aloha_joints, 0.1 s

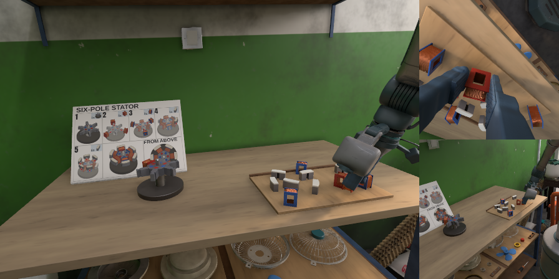R joints 34 16 128 36 31 -92, 439 -186 58, 30 15 -94, -47 88 -1, 32. Torso joints 47. Base. Camera -37 245 344, 96 -12 -27, -14 -99 -5
[0.592, 0.274, 2.242, 0.623, 0.535, -1.608, 0.36, 0.047, 0.000, 0.000, 0.000]

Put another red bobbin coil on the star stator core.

[0.592, 0.214, 2.213, 0.548, 0.609, -1.518, 0.00, 0.047, 0.000, 0.000, 0.000]
